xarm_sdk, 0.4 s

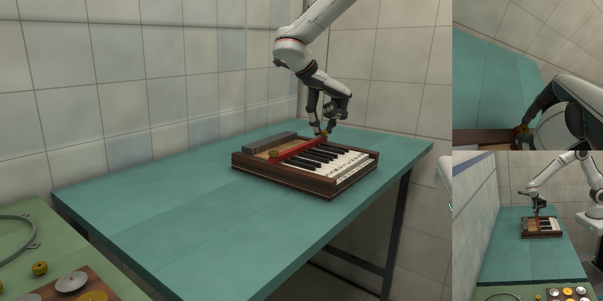R 468 -259 95, -2 -4 -100, -76 -65 4, 8, tips 21 44 177, 23 85 178, 10 63 98, -14 59 89, -30 58 80. Base. Camera 346 758 350, 39 -86 -31, -91 -41 -1
arm.set_servo_cartesian([468.3, -259.1, 95.2, 177.5, -0.9, -49.7])
arm.set_gripper_position(51)
arm.move_thumb(20.8, 44.5, 177.1)
arm.move_index(23.2, 84.5, 178.5)
arm.move_middle(9.5, 63.4, 98.2)
arm.move_ring(-13.8, 59.2, 88.7)
arm.move_little(-30.2, 57.6, 80.2)
base.move(0.0, 0.0, 0.0)

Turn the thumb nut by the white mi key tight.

arm.set_servo_cartesian([468.7, -258.9, 95.2, 177.6, -0.9, -49.7])
arm.set_gripper_position(97)
arm.move_thumb(19.0, 39.6, 176.8)
arm.move_index(25.0, 89.6, 178.7)
arm.move_middle(9.5, 63.3, 97.6)
arm.move_ring(-13.8, 59.2, 88.8)
arm.move_little(-29.8, 57.6, 80.3)
base.move(0.0, 0.1, 0.0)
